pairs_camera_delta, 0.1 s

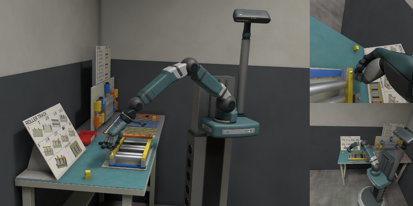R -208 214 1573, -24 90 36, -68 11 -73, 20, tips 15 27 124, 23 61 126, 7 63 125. Base. Camera 628, 4 -98 -19

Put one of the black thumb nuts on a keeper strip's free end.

position x=+1 y=+2 z=-1 rotation rx=+0.0 ry=+0.1 rz=+0.1 grip=-15 thumb thumb_x=+0 thumb_y=+7 thumb_z=-1 index index_x=-1 index_y=-3 index_z=-1 middle middle_x=+0 middle_y=-4 middle_z=-1 | base forward=+0 left=+0 turn_left=+0.0
